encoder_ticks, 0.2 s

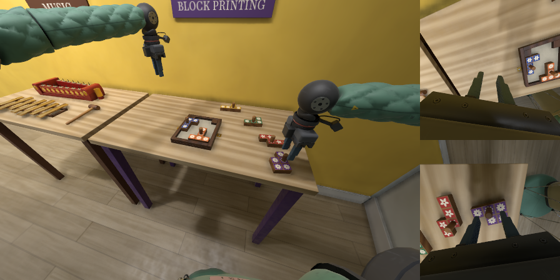R joints 130 77 -124 143 -81 87 -17, 466 -337 72, 0 0 -100, -99 17 0, 44. L joints 111 30 -101 75 108 -95 -10, 916 154 233, 0 0 -100, -81 -58 0, 30. Torso joints 475. Camera 144 -12 442, 75 -9 -66, -12 -99 0
3530,2927,640,3675,1128,3035,1852,44,3314,2386,902,2903,3273,973,1936,30,475

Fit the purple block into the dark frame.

3483,2932,653,3677,1095,3023,1854,36,3315,2386,902,2903,3273,972,1936,30,474
